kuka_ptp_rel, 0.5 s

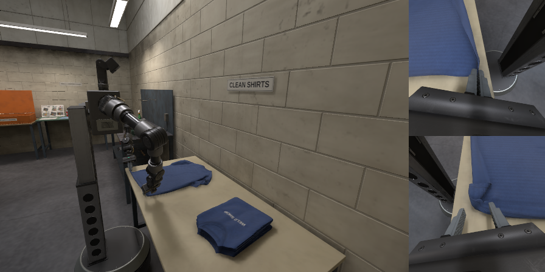R joints 56 59 -136 100 1 12 -169, 243 -303 51, -6 67 -74, 97 23 13, 53. L joints 46 46 -134 105 10 -4 -173, 196 181 27, -5 -69 -72, -94 28 -20, 3. Torso joints 938. Base. Camera 12 -1465 722, 48 85 -24, 87 -49 2

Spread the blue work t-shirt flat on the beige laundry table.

R: PTP_REL {A1 1.16, A2 4.31, A3 8.66, A4 8.11, A5 -11.39, A6 -7.76, A7 10.04}
R: GRIP(59.5)
L: PTP_REL {A1 -0.03, A2 -0.08, A3 0.02, A4 -0.02, A5 -0.01, A6 -0.10, A7 0.03}
L: GRIP(5.2)
